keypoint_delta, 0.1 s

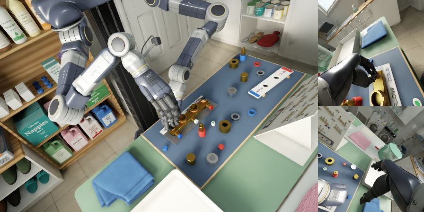R -87 480 455, 0 100 0, 66 0 -75, 96, tips 15 -12 123, 21 106 124, 4 106 125, -13 107 122, -28 104 102. L -104 705 546, 0 100 0, 54 0 84, 9, tips 15 -34 124, 24 -59 126, 5 -59 125, -10 -42 56, -22 -41 51. Base. Camera 780, -16 71 68, 98 22 0

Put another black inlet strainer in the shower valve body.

R500500500500500500500500500 L500500500502499504498499496t500502500i499498500m500498500r500501500l500500500 B500500500
